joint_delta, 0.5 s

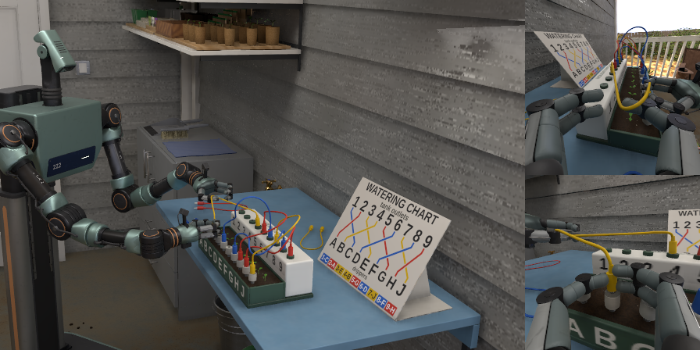R joints 37 -6 56 88 -64 -3, 691 30 108, 39 92 6, 92 -39 7, 5, tips 0 -13 129, 12 8 130, -12 11 130. L joints 11 1 111 38 -46 54, 651 138 155, 89 -44 -12, -46 -89 -9, 23, tips 0 21 129, 12 -19 130, -12 -19 130. Torso joints 659. Base. Camera 1704 -1625 842, -44 85 -28, 89 46 2

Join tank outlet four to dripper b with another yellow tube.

R495501501501499502495t500513492i500491494m500490494 L498507506506498503496t500496497i500499500m500500500 B500500500
